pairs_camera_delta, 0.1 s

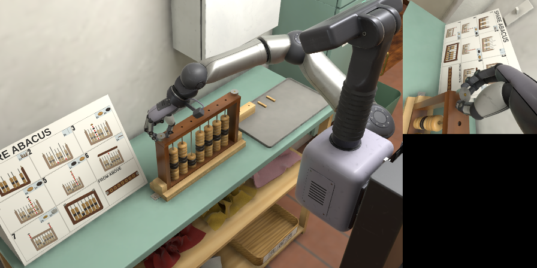R -110 4 1296, 1 75 67, -99 11 -11, 18, tips 11 24 104, 20 54 105, 5 54 104, -8 34 49. Base. Camera 1086, 0 -75 -66

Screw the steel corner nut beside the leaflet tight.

position x=+0 y=+0 z=-1 rotation rx=+0.0 ry=+23.9 rz=+21.2 grip=-15 thumb thumb_x=+3 thumb_y=+10 thumb_z=-2 index index_x=-1 index_y=-5 index_z=-1 middle middle_x=+0 middle_y=-4 middle_z=-1 ring ring_x=+0 ring_y=+1 ring_z=-1 | base forward=+0 left=+0 turn_left=+0.0
